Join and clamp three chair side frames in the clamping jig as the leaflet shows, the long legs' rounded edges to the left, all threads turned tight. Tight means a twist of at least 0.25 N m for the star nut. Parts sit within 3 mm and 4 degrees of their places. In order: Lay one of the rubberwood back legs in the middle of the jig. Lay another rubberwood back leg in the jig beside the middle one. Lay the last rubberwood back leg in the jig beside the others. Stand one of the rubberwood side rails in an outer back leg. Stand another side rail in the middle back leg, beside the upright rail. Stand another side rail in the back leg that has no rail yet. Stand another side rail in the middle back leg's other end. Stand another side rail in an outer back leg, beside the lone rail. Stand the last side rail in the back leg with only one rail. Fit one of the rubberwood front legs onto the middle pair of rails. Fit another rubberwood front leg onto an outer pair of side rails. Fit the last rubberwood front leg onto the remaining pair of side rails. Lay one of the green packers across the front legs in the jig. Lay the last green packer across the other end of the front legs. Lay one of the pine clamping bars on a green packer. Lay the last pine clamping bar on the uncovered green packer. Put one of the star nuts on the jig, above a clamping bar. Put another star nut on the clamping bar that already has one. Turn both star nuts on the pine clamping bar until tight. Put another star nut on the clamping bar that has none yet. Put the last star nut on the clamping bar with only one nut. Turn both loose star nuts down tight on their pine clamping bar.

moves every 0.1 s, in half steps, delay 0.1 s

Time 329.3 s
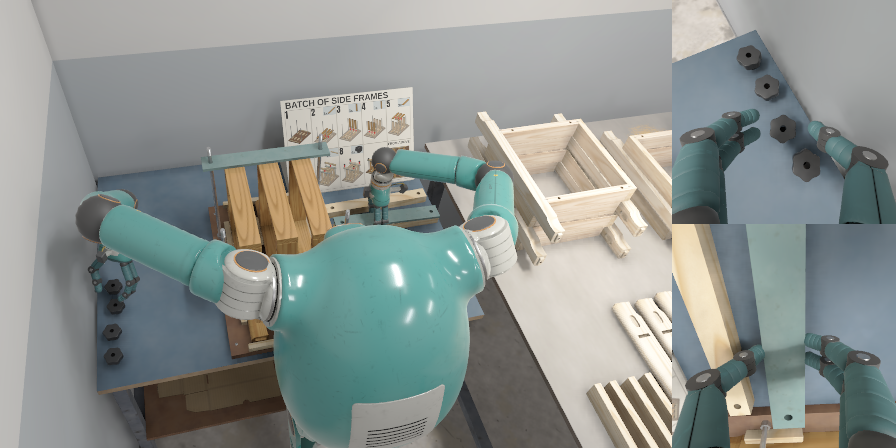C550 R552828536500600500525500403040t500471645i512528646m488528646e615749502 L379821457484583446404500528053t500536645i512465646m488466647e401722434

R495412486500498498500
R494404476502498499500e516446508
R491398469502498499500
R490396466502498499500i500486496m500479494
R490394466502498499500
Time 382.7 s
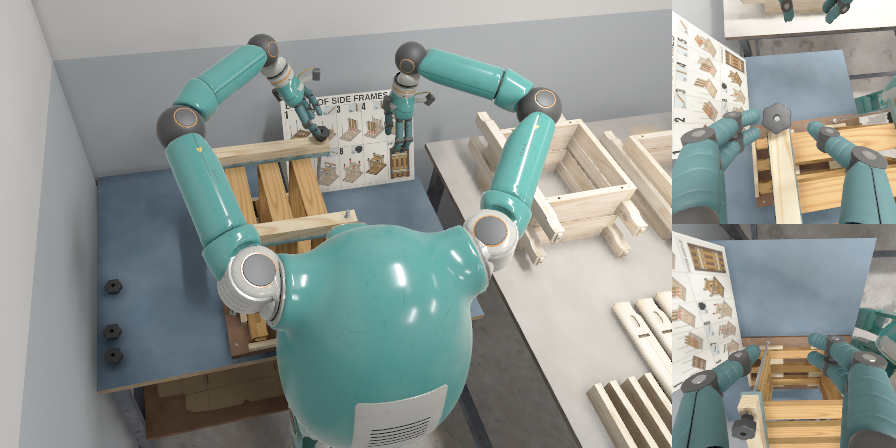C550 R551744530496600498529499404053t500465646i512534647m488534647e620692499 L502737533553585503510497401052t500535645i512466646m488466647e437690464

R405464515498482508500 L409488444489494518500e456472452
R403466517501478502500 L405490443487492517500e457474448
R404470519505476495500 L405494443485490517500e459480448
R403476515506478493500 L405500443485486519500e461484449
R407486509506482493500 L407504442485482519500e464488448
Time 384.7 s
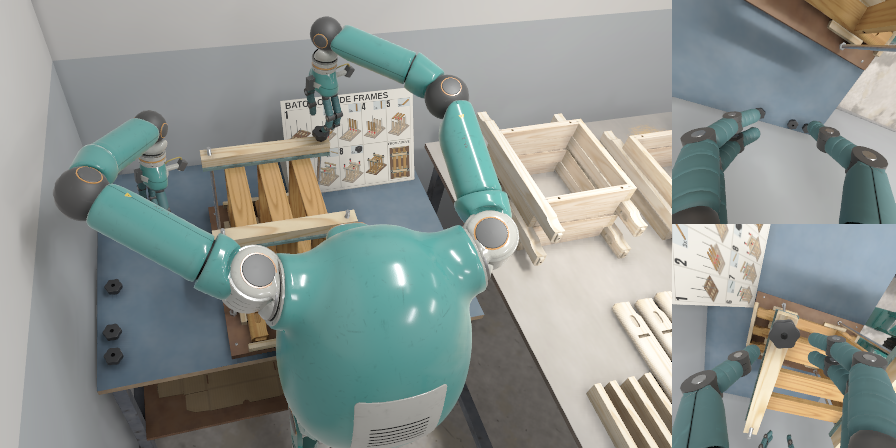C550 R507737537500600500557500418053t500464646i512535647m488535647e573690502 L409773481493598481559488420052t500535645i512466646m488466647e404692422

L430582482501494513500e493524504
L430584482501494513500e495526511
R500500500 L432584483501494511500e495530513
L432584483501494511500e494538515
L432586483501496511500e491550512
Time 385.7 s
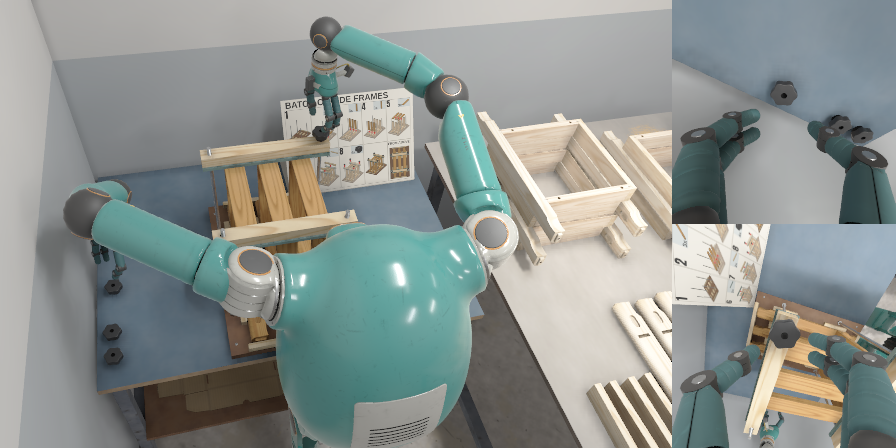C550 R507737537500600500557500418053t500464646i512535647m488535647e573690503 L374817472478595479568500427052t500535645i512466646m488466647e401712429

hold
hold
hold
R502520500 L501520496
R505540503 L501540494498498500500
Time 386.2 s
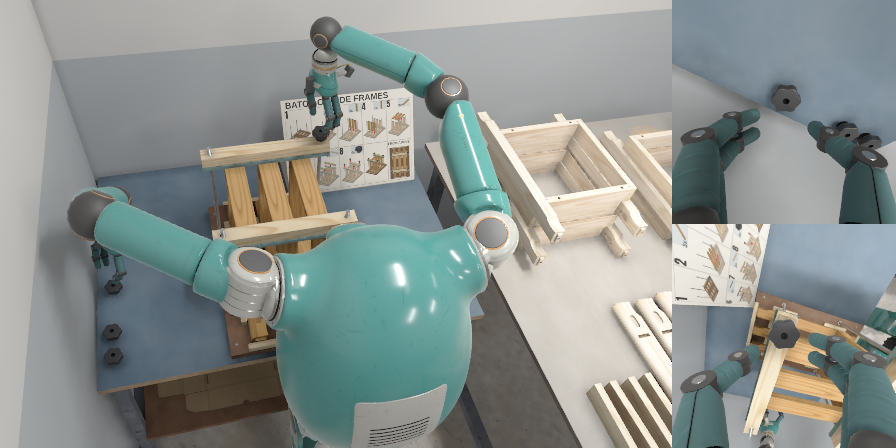C550 R507737537500600500557500418053t500464646i512535647m488535647e573690503 L373821472477595480568501427052t500535645i512466646m488466647e401715430

R505548503 L501548496
R501540502t500504500i500496500m500495500 L500544500
R500524500t500505500i500495500e504504501 L500540500
Rt500505500i500495500m500494500 L500536500t500496500i500504500m500504500
R500500500t500505500i500495500m500494500 L500524500t500495500i500505500m500505500
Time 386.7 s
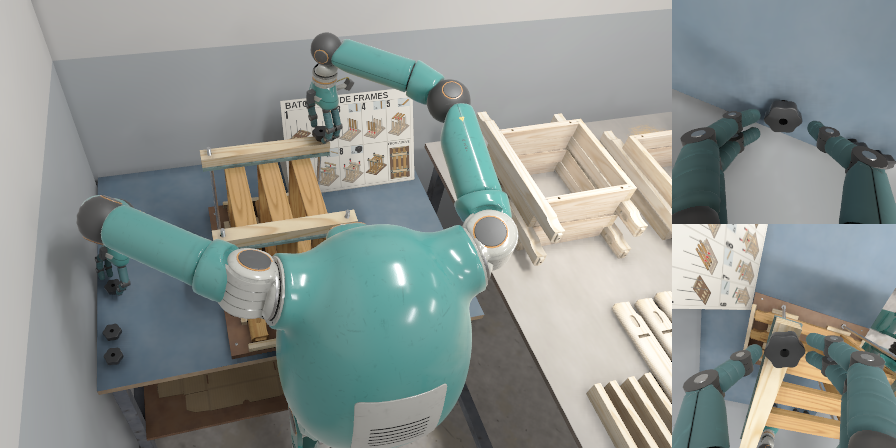C550 R508747538500600500557500418047t500468646i512531647m488531647e575695505 L374833471478595479569500428052t500535645i512466646m488466647e402722434

R500504500t500505500i500495500m500494500 Lm500505500
R500504500t500505500i500495500m500494500 L500502500t500495500i500505500m500505500
R500504500t500500499i500495500m500499500 L500502500t500495500i500505500m500505500
Rt500505499i500497500m500495499 Lt500495500i500505500m500505500
Rt500514496i500491498m500489497 L500502500t500499500i500501500m500501500
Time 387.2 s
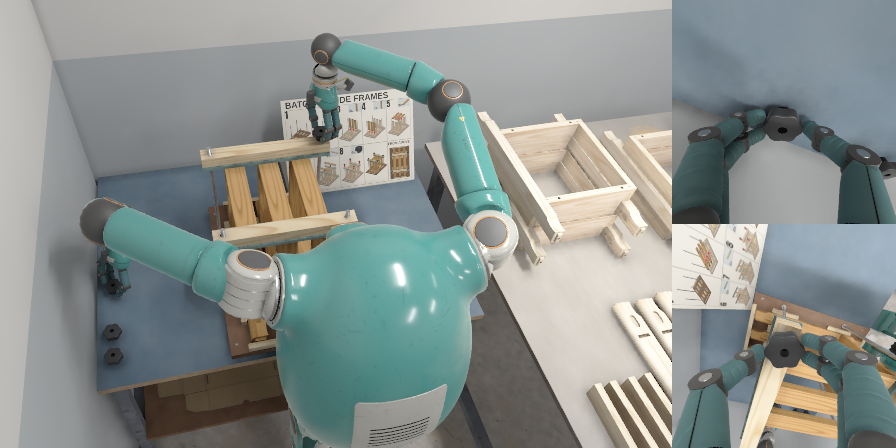C550 R508747537500600500557500418039t500470646i512526647m488527647e575694504 L374835471478595479569500428039t500528645i512472647m488472647e403725435

Rt500523492i500485495m500482494 Lt500491497i500507498m500507498
Rt500525491i500482494m500480493 Lt500482494i500513496m500514496
Rt500525491i500482494m500480493 Lt500476491i500518494m500519494
hold
L500498502i500518495
L498480500t500483495i500513497m500514497
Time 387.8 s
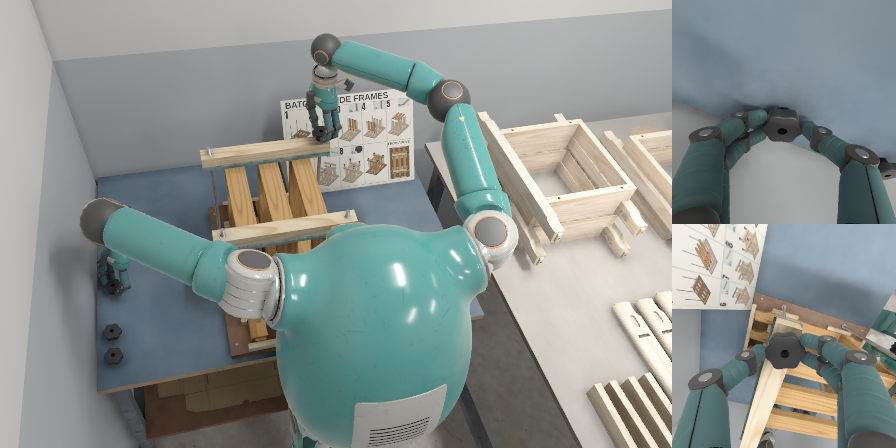C550 R508748538500600500557500418035t500473645i512525646m488526647e575695505 L374835471478595479569500428035t500526645i512474646m488473646e403725435

L498458500t500484495e496466491
L500438500m500513497
L503426503i500513497
L514420510
L529418518498500500500
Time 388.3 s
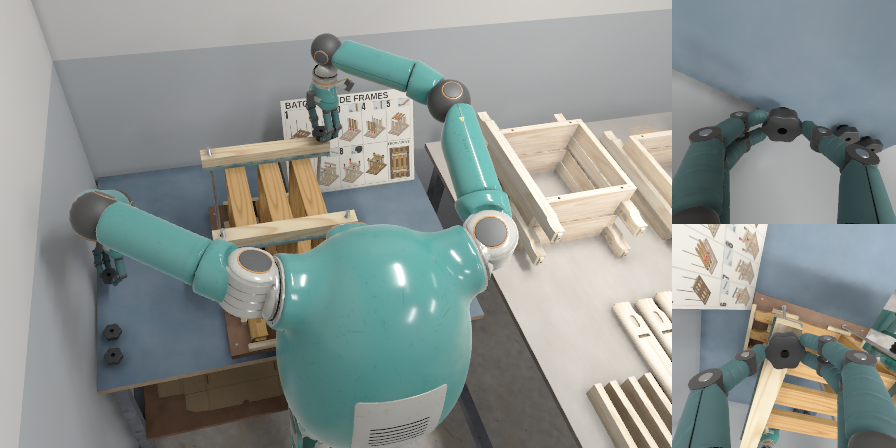C550 R508748538500600500557500418035t500473645i512525646m488526647e575695504 L375819472478595479569500428036t500526645i512474646m488473647e401714430

L537414524496500501500t500483495i500514497m500515496
L543408527e508452500
L548406531t500481493i500516495m500516495
L548408531496500501500t500478492i500517494m500518494
L547412535t500477491i500518494m500519494
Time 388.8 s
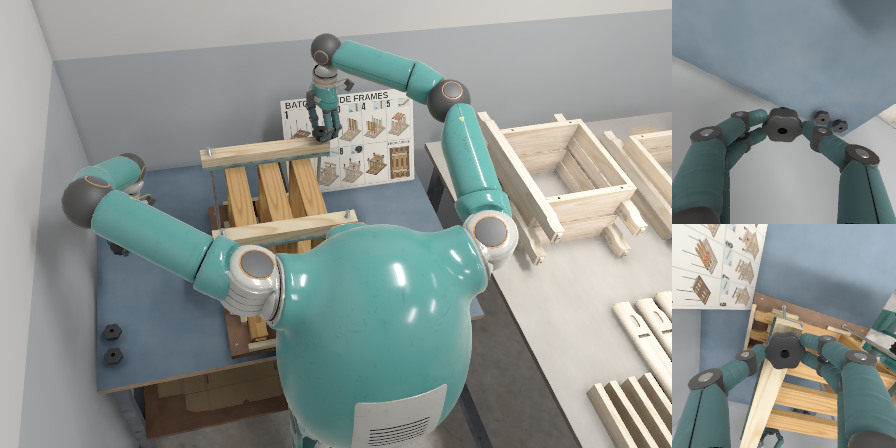C550 R508748538500600500557500418035t500473645i512525646m488526647e575695505 L386795479477594477569499427035t500527645i512474646m488474646e403702428

L550412539
L549414541496500499500t500479493i500515496m500516496e522466526
L551414544496502501500t500484495i500512497m500513497e527464532
L551414544e527466532
L550414539498502500500e526468527
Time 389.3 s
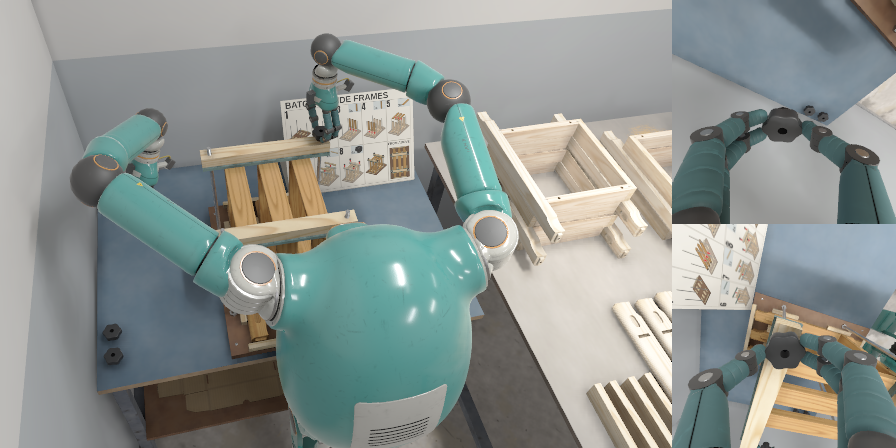C550 R508748538500600500557500418035t500473645i512525646m488526647e575695504 L399773490476594475568498427036t500527645i512474646m488473647e407694433

L548412537500504500500
L549410535500506500500
L555416537500506498500
L562424540502506499500
L570436549502508499500e544472538
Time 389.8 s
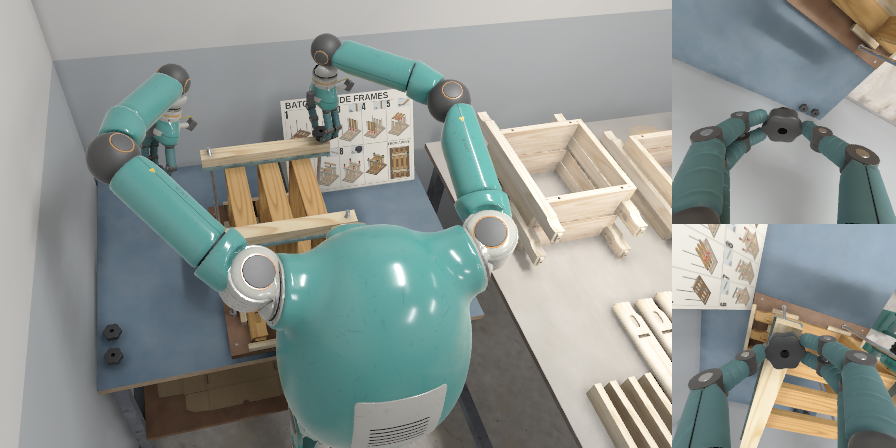C550 R508748538500600500557500418035t500473645i512525646m488526647e575695505 L413750500476594477565498424036t500527645i512474646m488473647e414686439

L575450554502508499500e552476548
L576462558502508499500e555484553
L576470558502508499500
L566480550502506500500
L550490539504504501500
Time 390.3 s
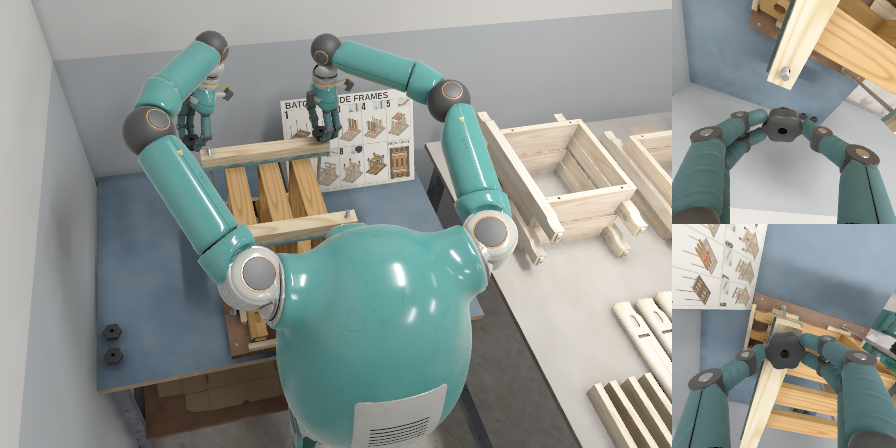C550 R508748538500600500557500418035t500473645i512525646m488526647e575695505 L433738515475595481559499419036t500527645i512474646m488473647e428681452

L531510524
L515526512
L505522503
hold
hold
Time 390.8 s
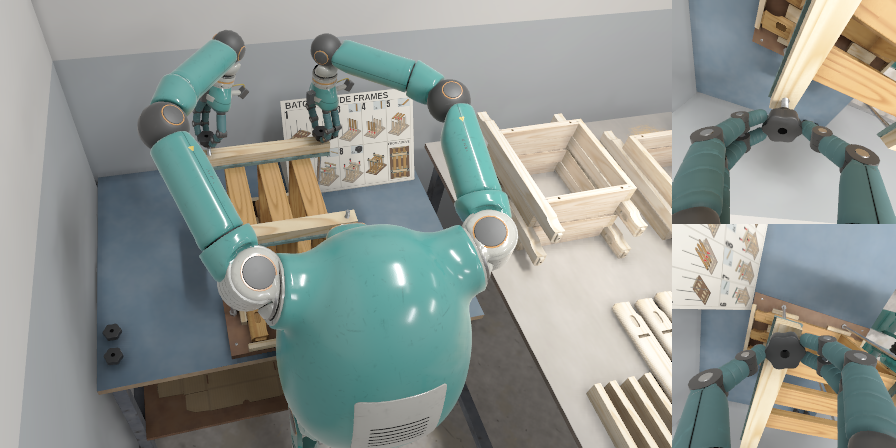C550 R508748538500600500557500418035t500473645i512525646m488526647e575695505 L439741519475595482558500418036t500527645i512474646m488473647e433683458

L500504498500502498500
L500510498501502496500
L500510498
L500508500
L500506500
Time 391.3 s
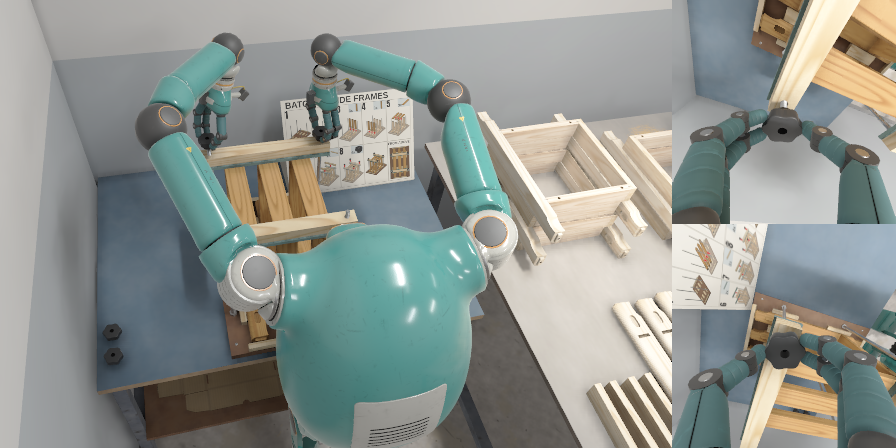C550 R508748538500600500557500418035t500473645i512525646m488526647e575695505 L439743519476596483557499418036t500527645i512474646m488473647e432683457

L498506500
L498504500
L500504502
L500502500
L499502498
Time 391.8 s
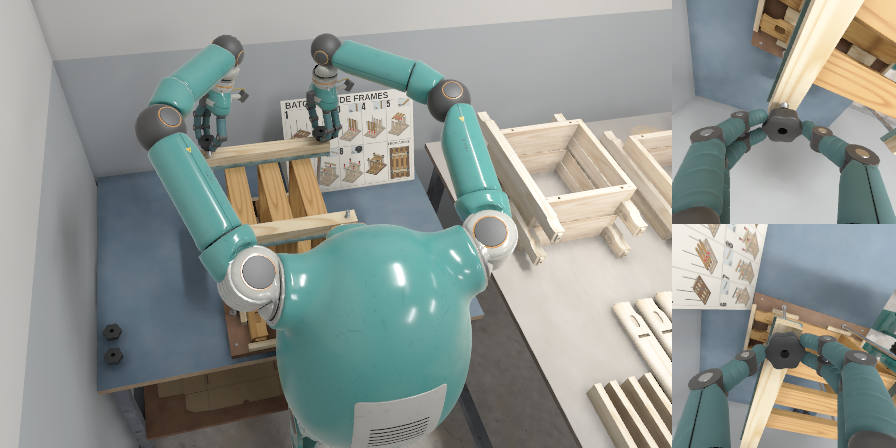C550 R508748538500600500557500418035t500473645i512525646m488526647e575695505 L439744519476596483557499418036t500527645i512474646m488473647e432684457

L499502498
L500502498
L502502500
L501502502
L502504500
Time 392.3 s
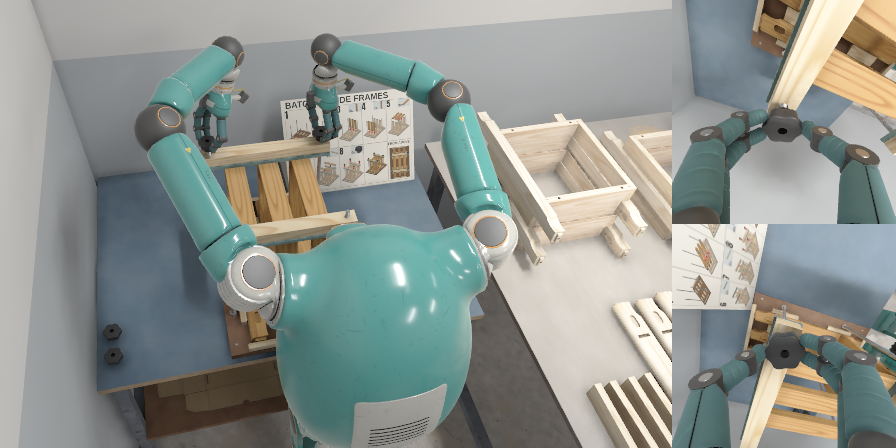C550 R508748538500600500557500418035t500473645i512525646m488526647e575695505 L439745519476596483557500418036t500527645i512474646m488473647e431684457

L500502500
L498500500
L498500500
hold
hold
L500506500
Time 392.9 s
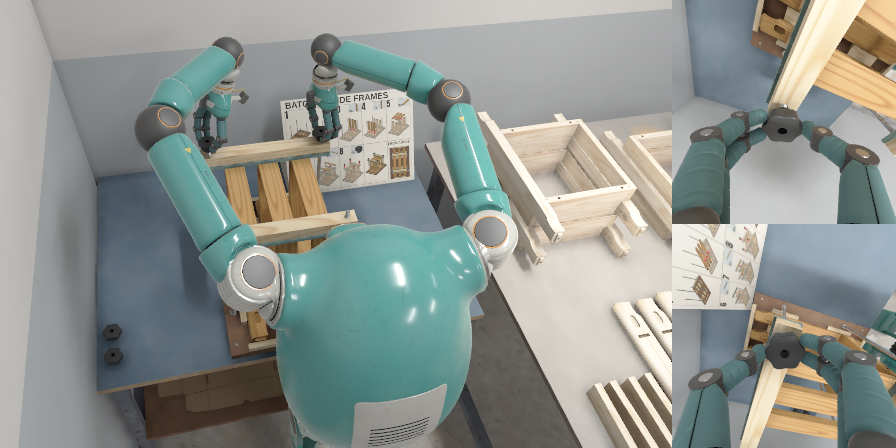C550 R508748538500600500557500418035t500473645i512525646m488526647e575695505 L439745519476596483557499418036t500527645i512474646m488473647e431684457

L500514500
L500514500
L500508500t500488497i500510497m500510497
L500502500t500496499i500503499m500503499
L500500500t500501500i500499500m500499500
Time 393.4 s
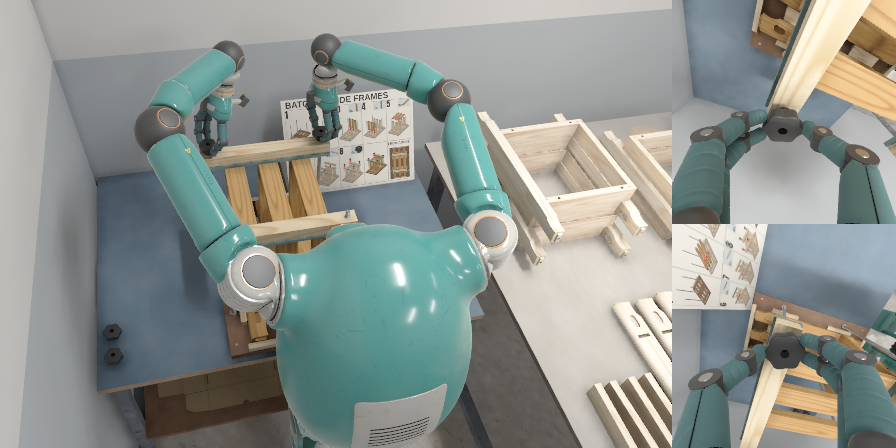C550 R508748538500600500557500418035t500473645i512525646m488526647e575695505 L439747519476596483557500418036t500527645i512474646m488473646e431685458

L500498500t500502500i500498500m500498500
L500492500t500503500i500497500m500497500e505492497
L500468500t500503500i500496500m500496500e508484494
L500444500502496500500t500506500i500494500m500494500e510476492
L501444496508478500500e505476487
L500454492515456500500i500496500e497478481
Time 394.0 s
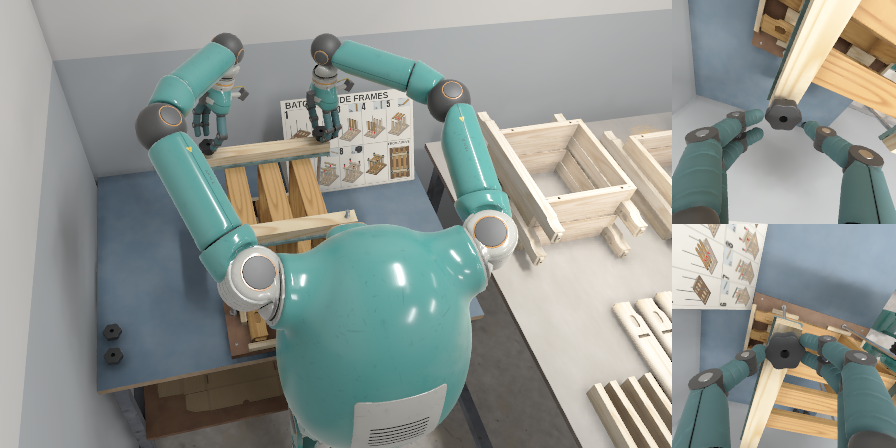C550 R508748538500600500557500418035t500473645i512525646m488526647e575695505 L439741519476596483558500419046t500532645i512469646m488468647e432682457

L499460489521430499500t500502500e490478475
L498472491525410500500e487482476
L496478499525404498500e487484476
L495486505526402496500e487486476
L495496505522402493500e485492478
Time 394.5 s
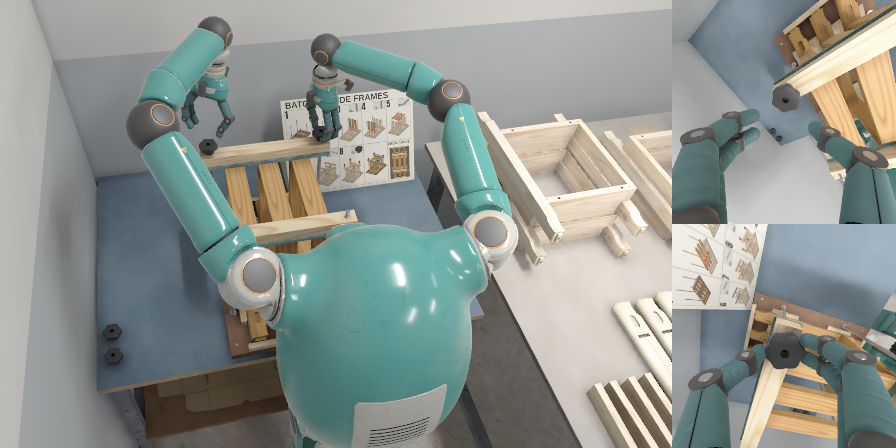C550 R508748538500600500557500418035t500473645i512525646m488526647e575695505 L439731517486598489596510472053t500536645i512465646m488466647e430677451

L497502503519406490500
L498508501515420489500
L498516501511438490500
L498530501505462495500
L500540500502484499500e492506498
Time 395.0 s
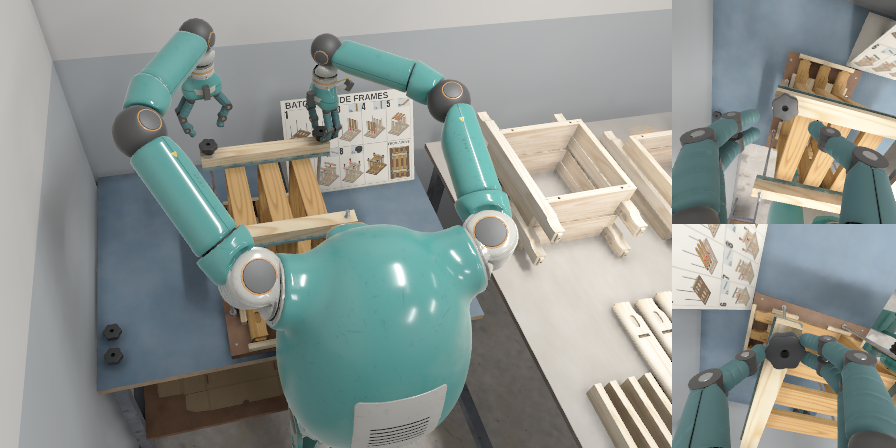C550 R508748538500600500557500418035t500473645i512525646m488526647e575695505 L438732519499600499587501549053t500536645i512465646m488465647e426676445

L500528500e497502497
hold
L500500500
hold
L500504500
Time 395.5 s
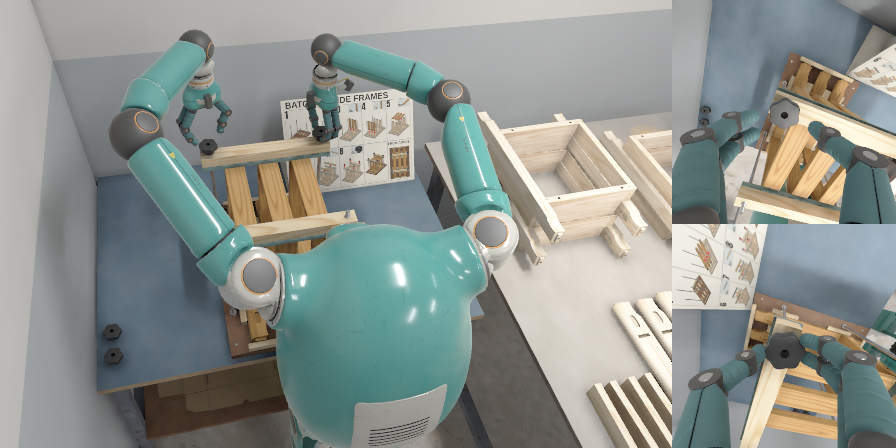C550 R508748538500600500557500418035t500473645i512525646m488526647e575695504 L438738519500600500583500555053t500536645i512465646m488465647e425677445

L500518502500500498500
L500534502
L500540500500498498500
L500536500t500496500i500504500m500504500
L500522500t500495500i500505500m500505500
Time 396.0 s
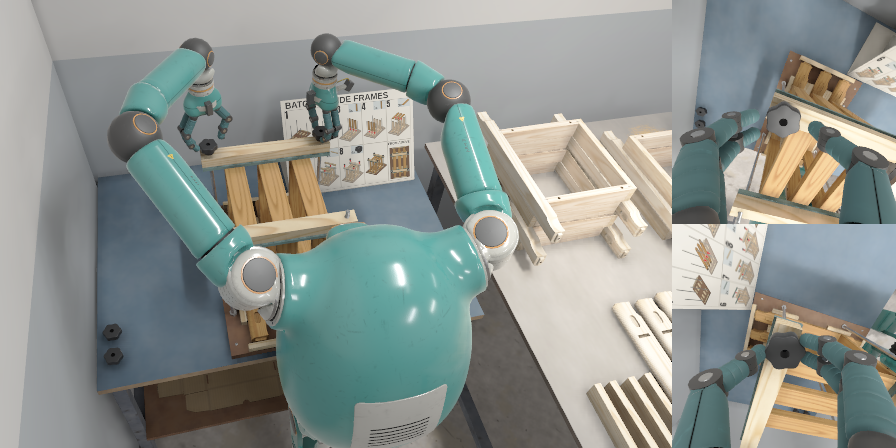C550 R508748538500600500557500418035t500473645i512525646m488526647e575695504 L439745519501600501583499556053t500536645i512465646m488465647e423680446

L500510500m500505500
L500502500t500495500i500505500m500505500
L500502500t500495500i500505500m500505500
L500502500t500495500i500505500m500505500
L500504500t500501500i500505500m500505500
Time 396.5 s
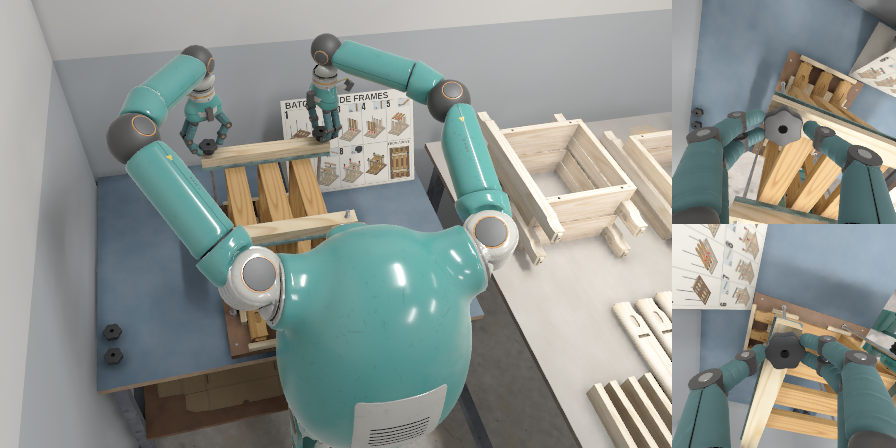C550 R508748538500600500557500418035t500473645i512525646m488526647e575695504 L439747519501600501583499556040t500529645i512472646m488472647e423680446

Lt500496499i500503499m500503499
Lt500486496i500509497m500510497
Lt500477492i500515495m500516495
Lt500476491i500517495m500518495
Lt500476491i500518495
Lt500477492
hold
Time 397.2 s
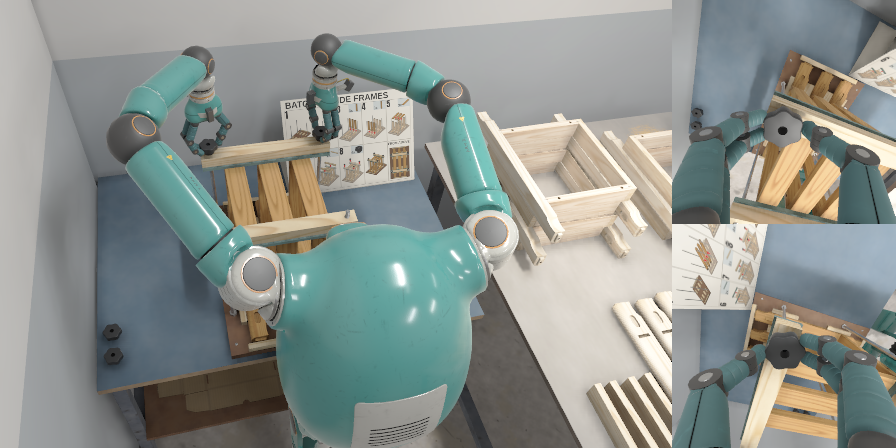C550 R508748538500600500557500418035t500473645i512525646m488526647e575695504 L439748519501600501583499556035t500527645i512474646m488474646e423680446

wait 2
R500502500500508500500t500524492i500482494m500480494 L500502500500510500500
R500502500500550500500 L500502500500550500500
R500502500500594500500t500521493i500484494m500482494 L500502500500594500500e492510500
R498502500500614500500t500518495i500486496m500485496e499486496 L498502500500614500500
R498502500500620500500 L498502500500620500500
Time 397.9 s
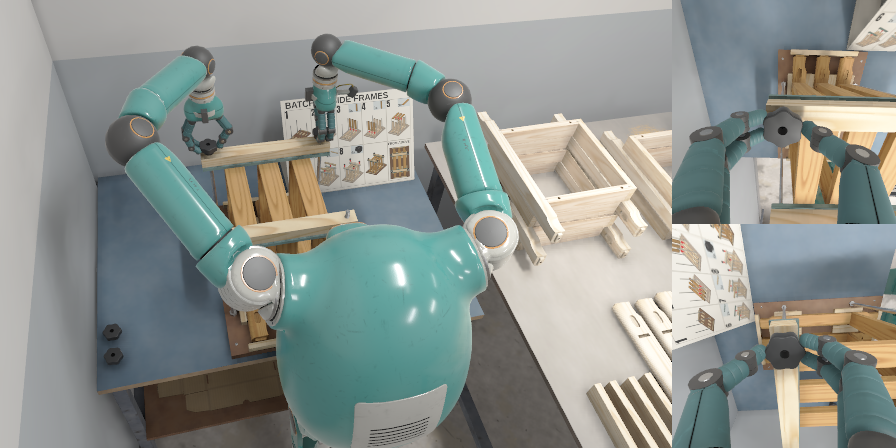C550 R508748538500600500514500401035t500473645i512525646m488526647e575694504 L439748519501600500599499513035t500527645i512474646m488474646e422682446

R498502500499620498500t500520493i500485495m500483495 L498502501500620500500
R498502501498620500500t500518495i500486496m500485496e493486494 L498502501500620498500e490516499
R498502501498620500500t500521493i500485495m500483495 L498502501500620498500
R498502501500622500500t500523492i500483494m500481494 L500502502502620500500
R498502501500622500500t500524492i500482494m500480494e496484493 L499502504502622500500e492512500
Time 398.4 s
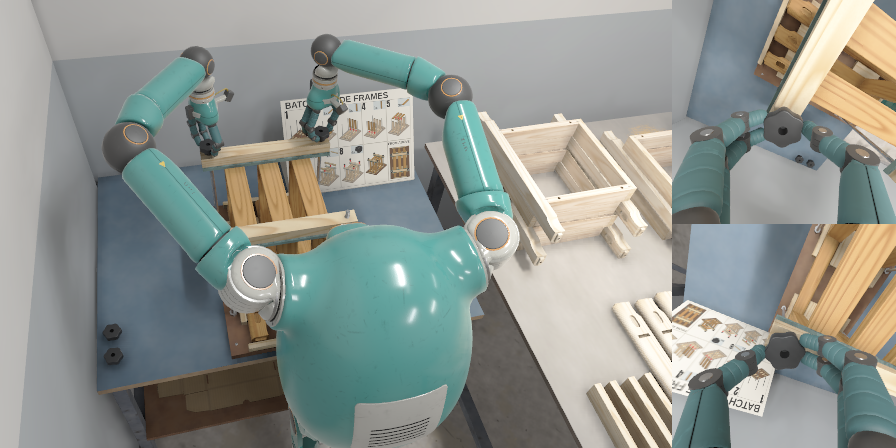C550 R508748537500600500418500443036t500473645i512525646m488526647e574690503 L439748519501600500556500417035t500527645i512475646m488474646e419686446

R498502501498622500500 L499502504500622500500
R498502501498620500500e494482490 L499502504500620500500
R500504502500620500500 L499502504500620500500
R500504502500620500500 L499502504502620500500e496510501
R500504502498620500500 L501502504502618500500
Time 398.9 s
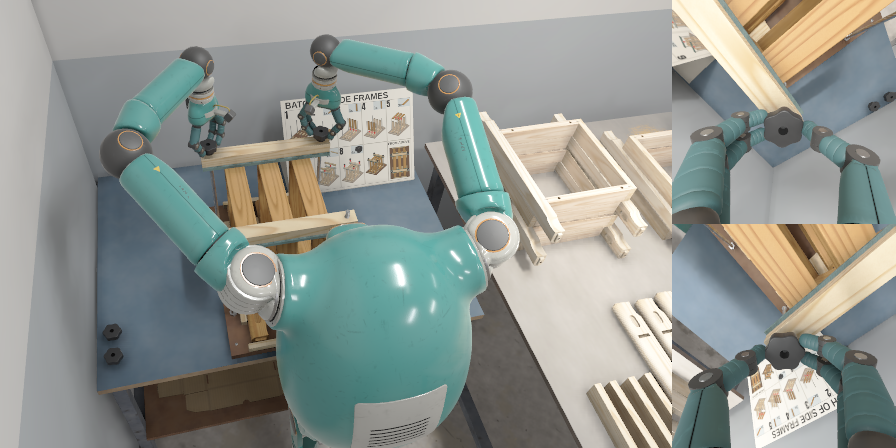C550 R508748537500600500413500549035t500473645i512525646m488525647e573686501 L438748519501600500449501414035t500527645i512475646m488474646e417690447

R500504502498620500500e492482490 L501502504502620500500
R500504502500620500500 L501502504500620500500
R501504502500620500500e491480487 L501502502500620500500e497510503
R501504502498620500500 L501502502500620500500
R502504500499620498500 L501502502502622500500
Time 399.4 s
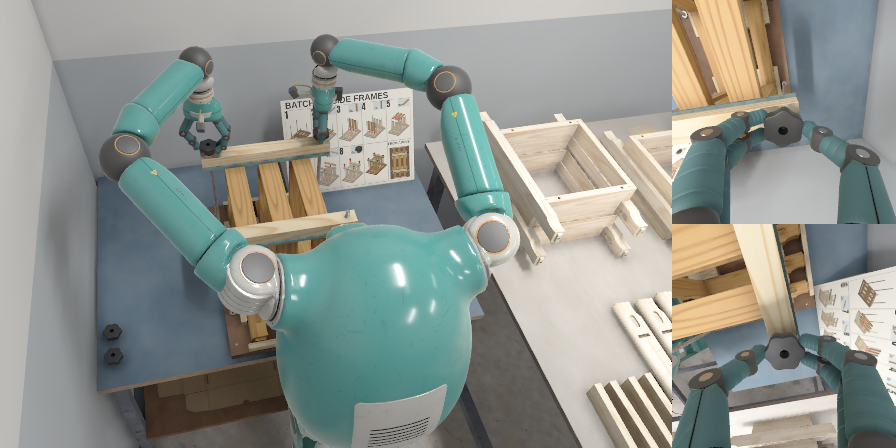C550 R508748537499600500506500600035t500473645i512525646m488525647e571681498 L438748519501600500400501507035t500527645i512475646m488474646e416693447

R502504500499620498500e487482486 L501502502502620500500e498508501
R502504500500620500500 L501502502500620500500
R502504499500620500500 L501502502500620500500
R502504499499620498500e484482483 L502502500502620500500e498508501
R500506498499612498500t500518494i500487496m500485496 L502502500502612500500t500482494i500513496m500514496
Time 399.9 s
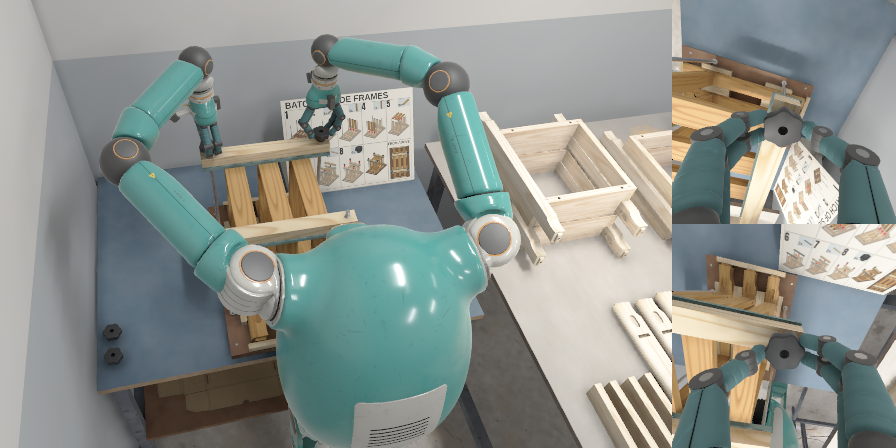C550 R508748538499600500592501539035t500473645i512525646m488525647e568677494 L438748519502600500462501592035t500527645i512475646m488474646e415696448

R500504498500568500500t500506499i500495499m500495499 L502502500500568502500t500494499i500504499m500505499
Rt500499500i500501500m500501500 Lt500501500i500499500m500499500
R500504498498498500500t500498500i500502500m500502500 L502502500500498500500t500502500i500498500m500498500
R500504498498488500500t500497500i500503500m500503500e508512510 L500502500500490498500t500503500i500497500m500497500
R500502498500470500500t500497500i500504500m500504500e518520519 L500500500500472500500t500504500i500496500m500496500
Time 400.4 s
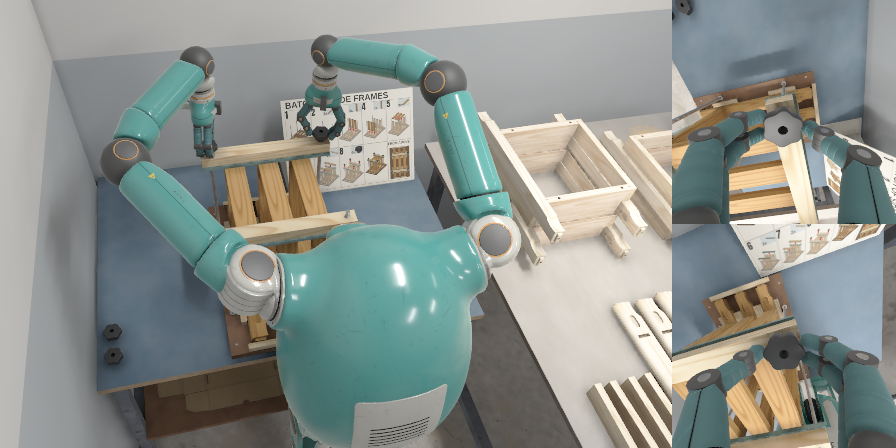C550 R508748538500600500600500501040t500470646i512527646m488527647e566675492 L439748519501600500500500600040t500529645i512472646m488472647e415697448

R500498500502450500500t500494500i500508500m500507500 L500498500500448500500t500507500i500494500m500494500
R500500500500420500500t500495500i500506500 L502500500500418500500t500505500
R500500500500396500500t500497500 L500502500500394500500e500490498
R500500502500384502500 L500502500500384500500m500498500
R501502502500382502500e511518513 L500500500500380500500e503488497
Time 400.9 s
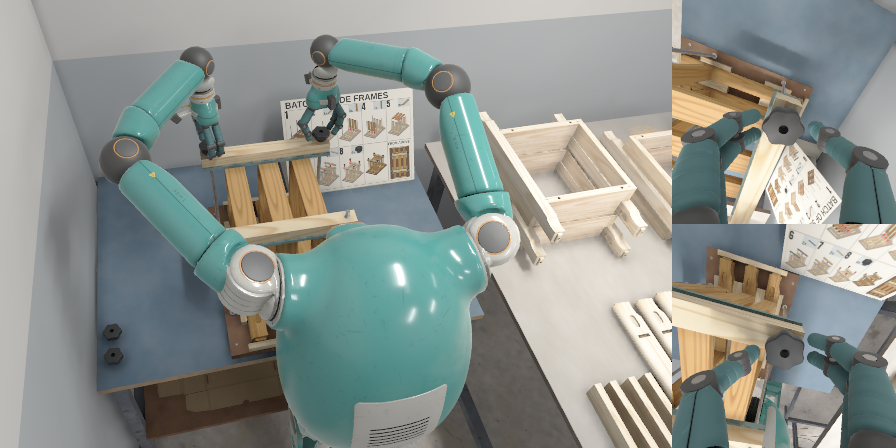C550 R508748537500600500570500572052t500465645i512534646m488534647e571681498 L439749519501600500429500570052t500535645i512466646m488466647e415695448

R500498502501382502500 L500498500500378498500
R500500500502382500500 L500500500500380498500e505486497
R500504500500382500500 L498504500498380500500
R500500500500382500500e506514510 L500500502498380500500
R502500500500384500500 L500500500499380498500e504488499
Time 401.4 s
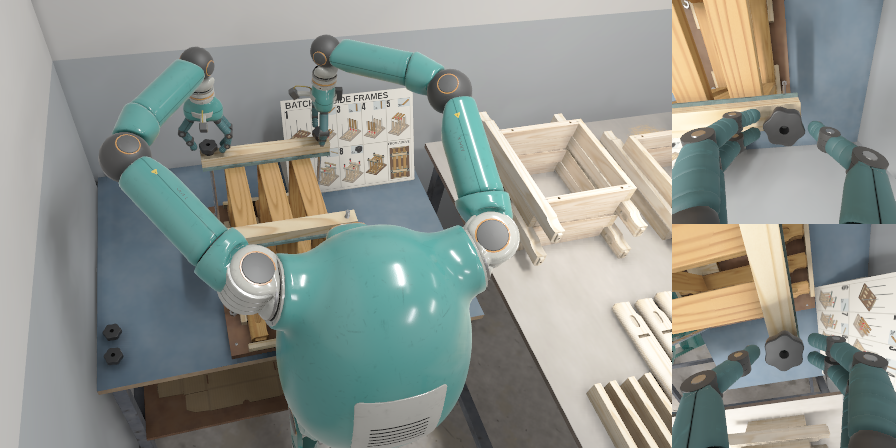C550 R508748538500600500479500598053t500465645i512534646m488534647e573685500 L439748519501600501403501477052t500535645i512466646m488466646e416693447

R500500500500384500500 L500502500500380498500
R498498500501382502500 L500498500500380500500
R500504500500382500500e504516507 L500504500498382500500e506486500
R500502502500382500500 L500502500500380500500
R500500500500382500500e501512504 L500498500500380500500
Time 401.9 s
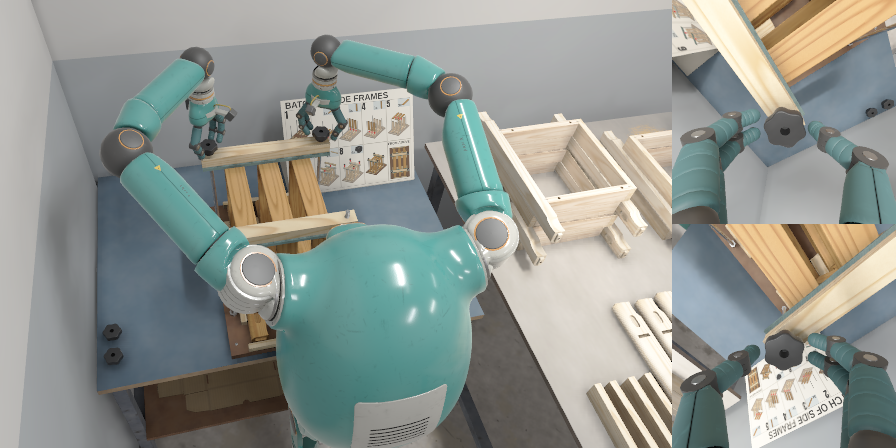C550 R508748538500600500404500526053t500465645i512534646m488534647e574689502 L439748519501600501477501403052t500535645i512466646m488466646e417690447

R500500500500382500500 L500500500500380498500
R500500500502382500500 L500500500500380498500e508484500
R500504500500382500500 L500504498498380500500
R500500500500382500500e501510504 L502500500498380500500
R500500500500382500500 L502500500500380500500
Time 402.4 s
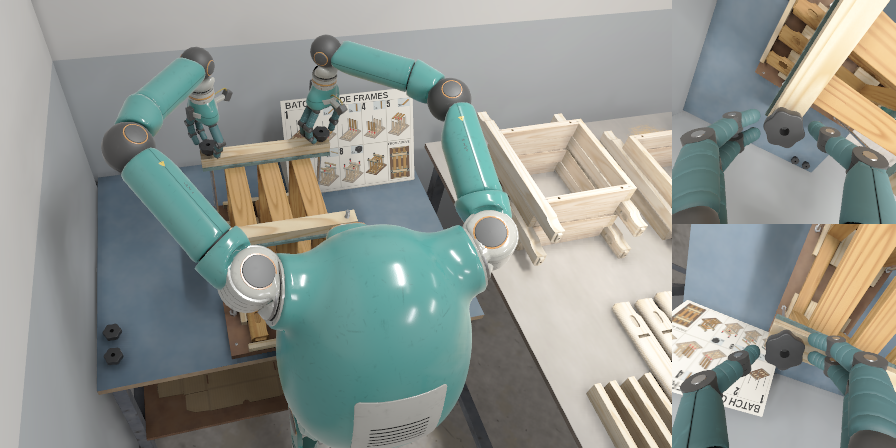C550 R508748538500600500432500427053t500465645i512534646m488534647e575693504 L439748519501600501577500436052t500535645i512466646m488466646e419686446

R500500500500382500500e501508502 L498500500500380500500e511482499
R500502500500382500500e500502500 L500500500500380500500
R500500500500382500500t500504500i500496501m500496500 L500498500500380500500t500496500i500504500m500504500
R500500500500382502500t500505500m500495500e503508503 L500500500500380498500t500495500m500505500
R500502500500386502500t500505500i500495500m500495500 L500502500499386498500i500504500m500505500
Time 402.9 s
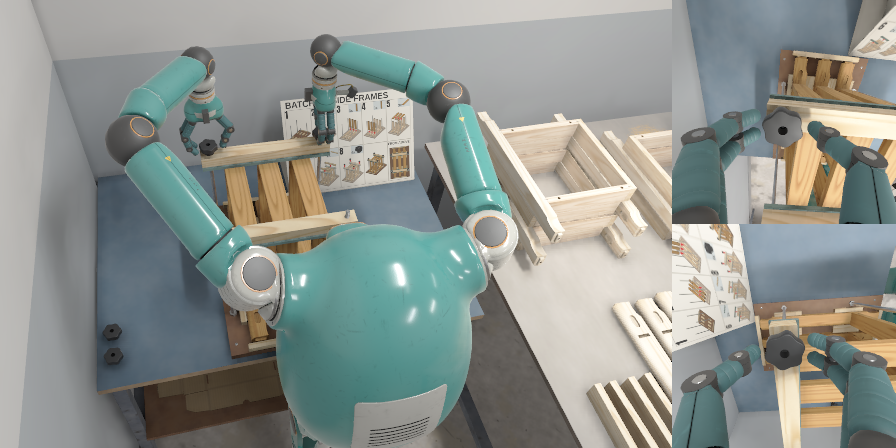C550 R508748537500600500534500406050t500466646i512533647m488533647e575695505 L439748519501600501591499541049t500534645i512468646m488467647e422681446

R500498502502416500500t500505500i500495500m500495500 L500500500498418500500t500495500i500504500m500505500e512486501
R500500500502452500500t500505500i500495500m500495500 L500500500500452500500t500496500i500504500m500505500
R500500500500478500500t500505500i500495500m500495500 L500500500500478500500t500496500i500504500m500505500
R500502500500490500500t500501500i500495500m500495500 L500502500500490500500t500496500i500499500m500505500
R500502500500496500500i500495500m500500499 L500502500500496500500t500492498i500505499m500505499
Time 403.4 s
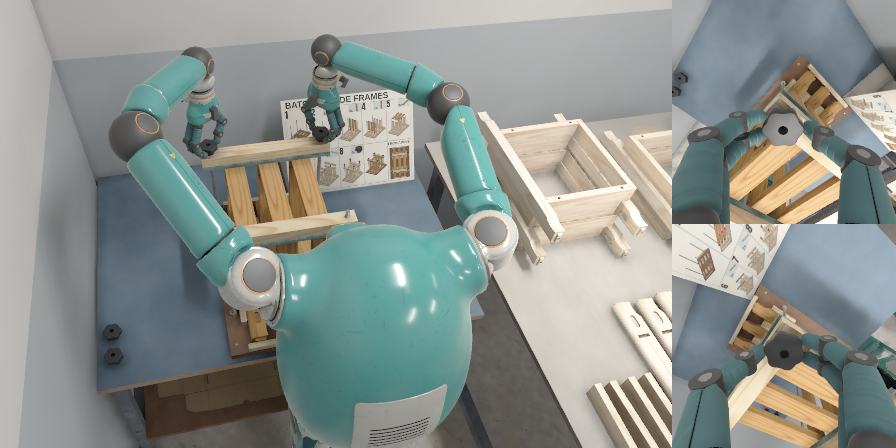C550 R508748537500600500578500438038t500472646i512526647m488527647e575697505 L439748519501600500557499582039t500529645i512472646m488473647e424679446

Rt500509497i500494498m500493498 Lt500483495i500512497m500512496
Rt500519494i500488496m500487496 Lt500477491i500519495m500518494
Rt500523492i500485495m500484495
R500500500500508500500t500525491i500483495m500482495 L500500500500508500500t500477492i500518495m500518495
R500500500500548500500 L498500500500548502500
R500500500500594500500i500483494e499486496 L498500500500594500500
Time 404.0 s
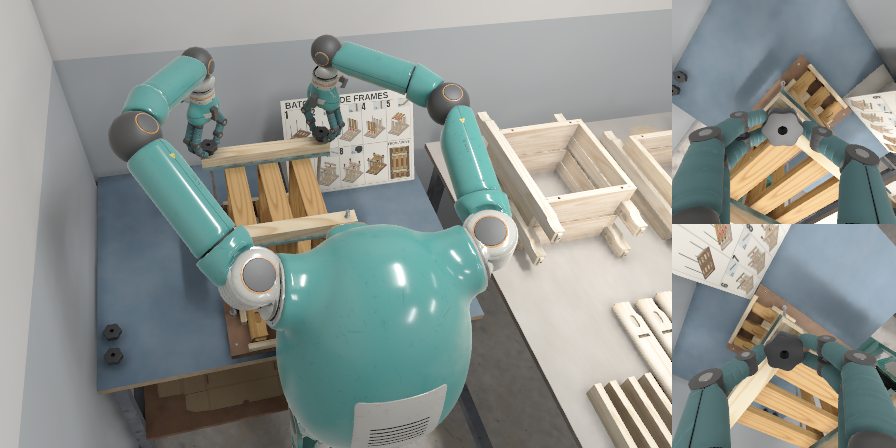C550 R508748537500600500577500437035t500473645i512525646m488526646e575697505 L439748519501600500558499582035t500526645i512473646m488474646e424679446

R500500500500616500500 L498500501502616500500
R500500500498618500500 L498500501502618500500e490512499
R498500500498620500500e497486495 L500500502502618500500
R498500500498620500500 L500500502500620500500
R498500500500620500500 L499500504502620500500
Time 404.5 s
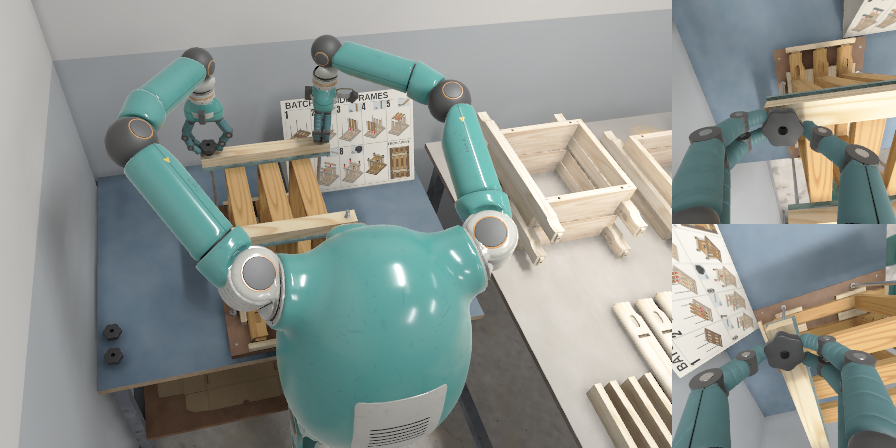C550 R508748538500600500489500401035t500474645i512525646m488526646e575694505 L439748519501600500600499496035t500526645i512474646m488475646e421683446

R498500500500620500500e497486495 L499500504502620500500
R498500500498620500500 L499500504502620500500
R498500501498620500500e494484492 L501500504500620500500e495510503
R498500501498620500500 L501500504500620500500
R498500501500620500500 L501500504502620500500
